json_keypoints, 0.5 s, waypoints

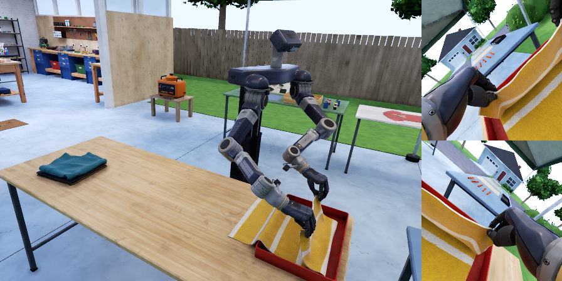R 574 -453 953, 35 17 -92, 84 39 38, 0, tips 19 50 121, 20 60 125, 4 44 124, -12 47 122, -28 49 109. L 493 -196 948, 38 1 -92, -92 -1 -38, 0, tips 14 -40 124, 22 -49 125, 3 -49 126, -13 -47 122, -28 -49 109. Base. Camera 914 -1288 1627, -68 63 -37, 67 74 4
{"right": {"points": [532.7, -473.2, 1063.7, 565.9, -457.1, 949.1, 582.7, -449.3, 956.8], "thumb": [18.9, 50.2, 120.5], "index": [19.5, 60.3, 125.3], "middle": [3.7, 44.3, 123.7], "ring": [-12.4, 47.1, 122.0], "little": [-27.6, 49.2, 109.4]}, "left": {"points": [447.3, -196.6, 1058.5, 483.7, -195.7, 943.7, 502.2, -195.4, 951.4], "thumb": [14.2, -40.0, 124.4], "index": [22.1, -49.3, 125.4], "middle": [3.0, -48.6, 125.6], "ring": [-12.6, -47.1, 121.8], "little": [-27.6, -48.8, 109.3]}, "base": [0.0, 0.0, 0.000]}

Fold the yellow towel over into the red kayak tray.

{"right": {"points": [498.3, -482.2, 1023.9, 531.0, -466.0, 909.1, 547.7, -458.2, 916.8], "thumb": [21.8, 80.4, 99.1], "index": [19.9, 35.8, 114.4], "middle": [5.4, 35.1, 118.1], "ring": [-12.4, 48.0, 122.0]}, "left": {"points": [412.8, -205.5, 1018.7, 448.8, -204.5, 903.8, 467.3, -204.3, 911.3], "thumb": [21.7, -83.9, 97.1], "index": [17.2, -23.2, 110.6], "middle": [5.6, -35.5, 118.2], "ring": [-12.6, -47.6, 121.7], "little": [-27.6, -49.3, 109.3]}, "base": [-0.6, -0.3, 0.000]}
